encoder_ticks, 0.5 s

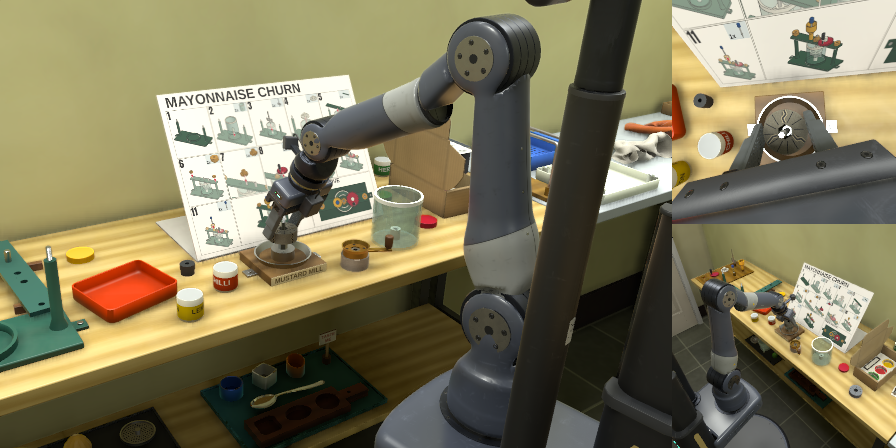R joints -1 18 100 -1 34 1, 534 11 79, 47 1 -88, 1 -100 0, 52. Torso joints 411. Camera -327 809 625, 61 -67 -42, -72 -69 5
2031,2257,3181,2041,2437,2060,52,411

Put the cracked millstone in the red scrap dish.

2031,2205,3118,2042,2553,2058,44,411
